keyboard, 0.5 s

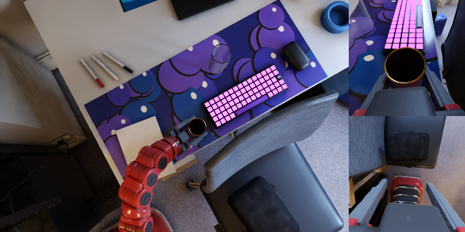R 269 868 -265, 0 100 0, 49 0 -87, 80. L 75 1119 93, 63 62 47, 60 0 -80, 58. Camera 1887, -1 99 12, 100 1 0

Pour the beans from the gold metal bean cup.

L> a5 r67 w20 e1 x10
